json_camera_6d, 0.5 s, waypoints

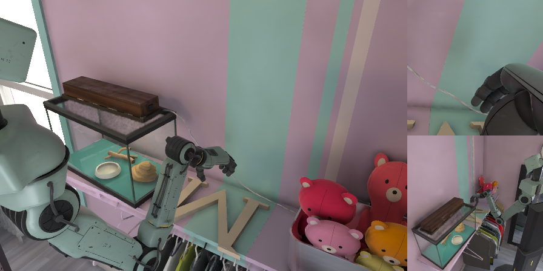R 34 133 1180, 4 67 74, 84 -42 34, 65, tips 20 14 149, 27 98 150, 5 98 150, -16 99 145. Camera 864, 0 -87 -49
{"arm": {"position": [0.034, 0.133, 1.180], "rotation": [-0.539, -0.611, 0.580, 0.841, -0.419, 0.341], "gripper": 0.065, "thumb": [0.020, 0.014, 0.149], "index": [0.027, 0.098, 0.150], "middle": [0.005, 0.098, 0.150], "ring": [-0.016, 0.099, 0.145]}}

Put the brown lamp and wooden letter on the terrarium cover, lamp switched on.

{"arm": {"position": [0.073, 0.227, 1.210], "rotation": [0.014, -0.575, 0.818, 1.000, 0.000, -0.017], "gripper": 0.066, "thumb": [0.020, 0.014, 0.149], "index": [0.027, 0.098, 0.150], "middle": [0.005, 0.099, 0.150], "ring": [-0.016, 0.099, 0.145]}}
